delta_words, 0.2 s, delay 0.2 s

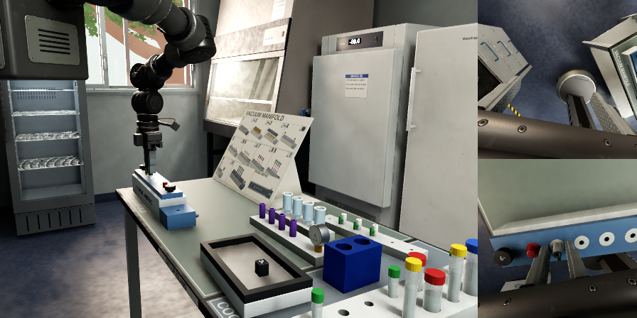R -280 264 1160, 0 100 0, 53 0 -85, 26. L -722 -89 1264, 0 100 0, 96 0 -29, 110. Base. Camera 362, 0 20 98, 100 0 0

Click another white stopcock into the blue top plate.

R right 50 up 46 near 24 L right 0 B500500500
